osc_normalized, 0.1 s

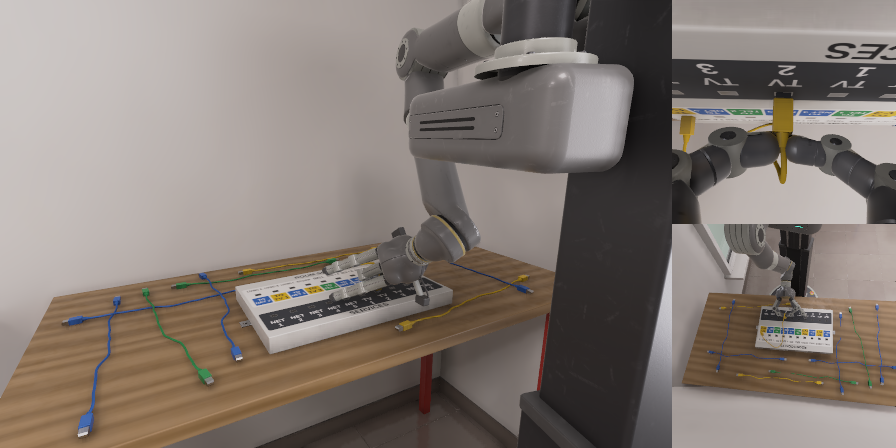R 455 107 73, 79 22 -57, -24 97 3, 2, tips 0 -15 156, 30 123 159, 0 10 157, -30 123 158. Base. Camera -344 392 404, 95 -22 -23, -23 -97 -1

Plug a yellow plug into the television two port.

[0.007, 0.002, -0.024, 0.000, 0.000, 0.000, 1.00, 0.000, 0.010, -0.003, 0.000, -0.026, 0.022, 0.000, -0.012, -0.004, 0.000, -0.015, 0.015, 0.000, 0.000, 0.000]
